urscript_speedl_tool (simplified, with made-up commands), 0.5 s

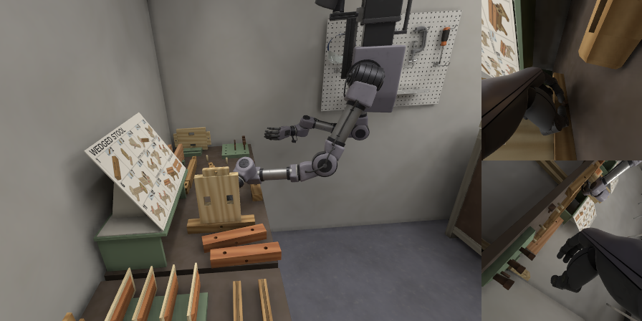R 140 494 1504, -92 -5 39, -39 4 -92, 36, tips 15 21 124, 23 73 126, 5 73 125, -13 73 122, -33 73 109. L -109 593 815, -1 76 -64, 97 17 19, 0, tips 16 -35 108, 22 -54 109, 5 -44 67, -12 -41 59, -27 -39 54. Base. Camera 1416, -2 40 91, 100 5 0

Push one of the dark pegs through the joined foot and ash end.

right: speedl(in_tool([0.000, 0.000, 0.000, 0.00, 0.00, 0.00]), a=5)
right: rq_move(159)
right: set_thumb([0.000, 0.000, 0.000])
right: set_index([0.000, 0.000, 0.000])
right: set_middle([0.000, 0.000, 0.000])
right: set_ring([0.000, 0.000, 0.000])
right: set_little([0.000, 0.000, 0.000])
left: speedl(in_tool([-0.005, -0.001, 0.004, 0.00, 0.00, -0.01]), a=5)
left: rq_move(254)
left: set_thumb([0.000, 0.000, 0.000])
left: set_index([0.000, 0.000, 0.000])
left: set_middle([0.000, 0.000, 0.002])
left: set_ring([0.000, 0.000, 0.003])
left: set_little([-0.001, 0.000, 0.003])
set_base([0.000, 0.000, 0.000])
